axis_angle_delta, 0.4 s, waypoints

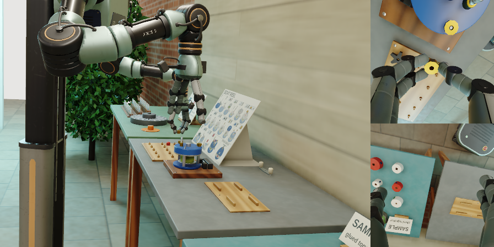R 383 -370 349, 3 0 -100, -50 87 -1, 126, tips 0 -75 146, 12 74 147, -12 74 147. L 334 390 156, 0 0 -100, -75 -66 0, 12, tips 0 16 145, 12 -13 146, -12 -13 146. Base. Camera 407 -1477 519, -2 98 -18, 100 4 7

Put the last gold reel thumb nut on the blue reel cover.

right position: 0.0 0.0 0.0; rotation: 1.00 -0.09 -0.02 0.1; thumb: 0.0 0.0 0.0; index: 0.0 0.0 0.0; middle: 0.0 0.0 0.0
left position: 2.9 -10.5 1.7; rotation: -0.02 0.01 1.00 19.4; gripper: 0.0; thumb: 0.0 -0.6 -0.2; index: 0.0 0.5 -0.2; middle: 0.0 0.5 -0.2
base: 0.0 0.0 0.0
